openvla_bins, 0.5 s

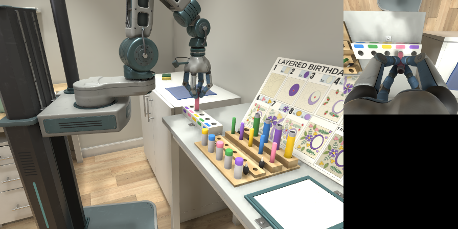R 107 -88 966, 2 92 38, 41 -36 84, 14, tips 0 -15 157, 15 0 157, 0 18 157, -17 0 157. Base. Camera 406, -3 -92 -38

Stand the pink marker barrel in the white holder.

128 145 135 128 128 128 0 128 128 128 128 128 128 128 128 128 128 128 128 128 128 128
